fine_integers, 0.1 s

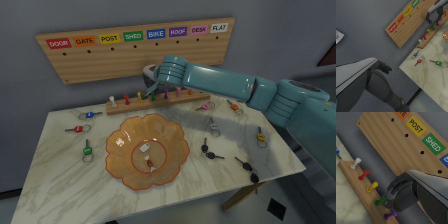R 650 -62 98, 25 0 -97, 93 26 24, 24, tips 15 27 124, 24 67 125, 7 67 125. L 451 400 240, -1 0 -100, -99 15 1, 96, tips 15 12 123, 21 -106 124, 4 -106 125. Base. Head -13 49. Camera 176 -17 503, 64 -14 -75, -22 -98 0
64995,-6156,9771,17800,23304,2298,2431,1516,2722,12435,2385,6652,12494,652,6653,12532,45091,39954,24042,20473,-23811,-113,9600,1513,1199,12309,2121,-10566,12424,411,-10620,12530,0,0,0,-2193,8543

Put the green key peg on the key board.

65298,-6172,9422,17802,23302,2296,2443,1525,2716,12437,2383,6668,12492,649,6643,12544,45093,39952,24044,20473,-23810,-112,9600,1513,1199,12309,2121,-10566,12424,410,-10619,12530,-7,-22,0,-2187,8543
